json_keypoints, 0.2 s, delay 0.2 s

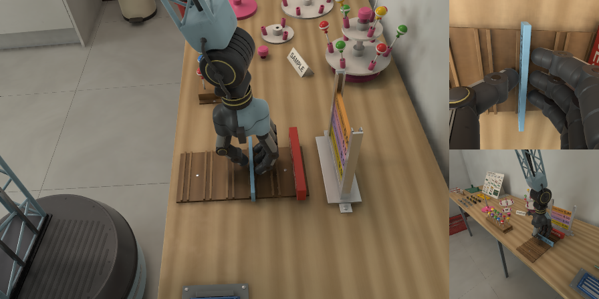R 748 20 42, 9 1 -100, 99 10 9, 12, tips 0 -19 175, 30 17 178, 0 17 178, -30 17 178. Camera 822 -573 762, -14 64 -75, 99 10 -10
{"arm": {"points": [736.6, 18.4, 161.8, 731.6, 18.5, 40.8, 763.7, 21.7, 43.8], "thumb": [0.0, -18.9, 175.4], "index": [30.3, 16.8, 177.5], "middle": [0.0, 16.7, 177.9], "ring": [-30.3, 16.8, 177.7]}}

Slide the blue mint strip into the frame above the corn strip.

{"arm": {"points": [736.5, 18.2, 161.9, 737.3, 18.8, 41.5, 757.9, 20.9, 43.4], "thumb": [0.0, -15.5, 175.4], "index": [30.3, 10.2, 177.6], "middle": [0.0, 8.6, 178.1], "ring": [-30.3, 10.1, 177.8]}}
